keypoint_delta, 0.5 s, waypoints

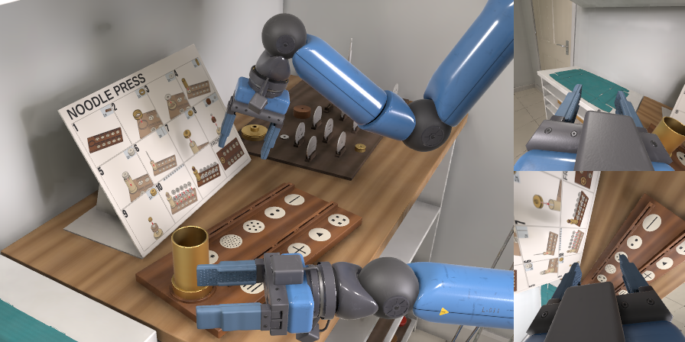R -16 500 960, -30 95 6, 95 30 1, 72. L -54 479 525, -100 0 -8, -8 0 100, 63. Base. Camera 670, 1 50 86, 100 -1 0

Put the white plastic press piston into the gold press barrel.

R559530668529510546524490535 L500500500 B500500500
